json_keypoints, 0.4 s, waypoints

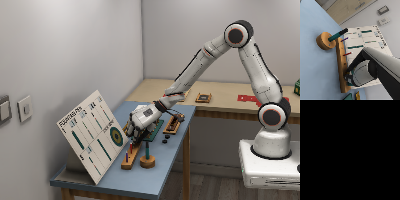R 665 -103 47, 39 -23 -89, 71 70 12, 0, tips 20 49 177, 23 78 180, 9 62 105, -14 58 94, -30 55 85. Base. Camera 359 1523 863, 13 -93 -35, -99 -13 -3
{"arm": {"points": [618.7, -75.0, 154.5, 658.2, -109.9, 46.2, 672.3, -95.9, 48.7], "thumb": [20.3, 49.0, 176.6], "index": [23.2, 78.5, 179.8], "middle": [8.9, 62.1, 105.2], "ring": [-14.0, 57.6, 93.6], "little": [-29.8, 55.3, 84.8]}, "base": [0.0, 0.0, 0.000]}

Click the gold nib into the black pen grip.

{"arm": {"points": [618.8, -76.0, 152.7, 658.4, -110.7, 44.3, 672.7, -96.5, 46.9], "thumb": [21.6, 56.0, 174.7], "index": [24.3, 65.2, 176.1], "middle": [8.9, 62.0, 105.0], "ring": [-14.0, 57.2, 93.0], "little": [-29.8, 55.3, 83.8]}, "base": [0.0, -0.1, 0.000]}
